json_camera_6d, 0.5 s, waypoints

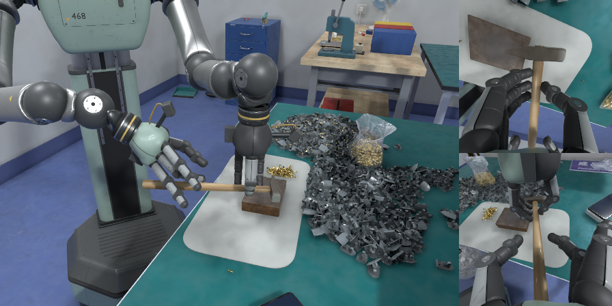R -63 32 710, 83 50 25, -2 47 -88, 41, tips 0 -30 145, 23 100 132, 0 29 147, -23 100 132. L 41 66 726, -3 88 48, -3 48 -88, 12, tips 0 17 144, 23 -13 147, 0 -13 146, -23 -13 146. Camera 501, 1 -88 -47
{"right": {"position": [-0.063, 0.032, 0.710], "rotation": [0.555, -0.728, -0.404, -0.019, 0.474, -0.880], "gripper": 0.041, "thumb": [0.000, -0.030, 0.145], "index": [0.023, 0.100, 0.132], "middle": [0.000, 0.029, 0.147], "ring": [-0.023, 0.100, 0.132]}, "left": {"position": [0.041, 0.066, 0.726], "rotation": [0.999, 0.038, -0.010, -0.027, 0.480, -0.877], "gripper": 0.012, "thumb": [0.000, 0.017, 0.144], "index": [0.023, -0.013, 0.147], "middle": [0.000, -0.013, 0.146], "ring": [-0.023, -0.013, 0.146]}}

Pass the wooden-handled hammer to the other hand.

{"right": {"position": [-0.060, 0.048, 0.718], "rotation": [0.548, -0.734, -0.402, -0.010, 0.475, -0.880], "gripper": 0.034, "thumb": [0.000, -0.027, 0.144], "index": [0.023, 0.102, 0.130], "middle": [0.000, 0.025, 0.146], "ring": [-0.023, 0.102, 0.130]}, "left": {"position": [0.041, 0.066, 0.726], "rotation": [0.999, 0.037, -0.010, -0.027, 0.479, -0.877], "gripper": 0.000, "thumb": [0.000, -0.004, 0.135], "index": [0.023, 0.000, 0.141], "middle": [0.000, -0.002, 0.141], "ring": [-0.023, -0.002, 0.141]}}
